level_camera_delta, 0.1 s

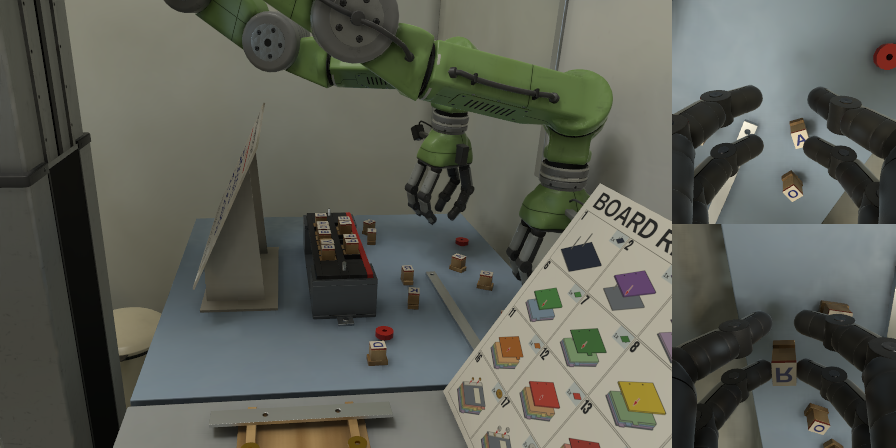R 304 362 722, -1 100 0, -100 -1 -6, 13, tips 18 -15 146, 18 15 147, -18 15 147, -18 -15 147. L 186 333 953, -5 100 9, 87 0 49, 28, tips 19 22 146, 18 -22 147, -18 -22 147, -18 22 146. Base. Camera 434, 1 36 93, 100 -2 0

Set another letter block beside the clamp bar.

R492486506500500500501t500500500i500500500m500497499r500502499 L476511470509453508499t500500500i500500499m500500500r500499500 B500500500
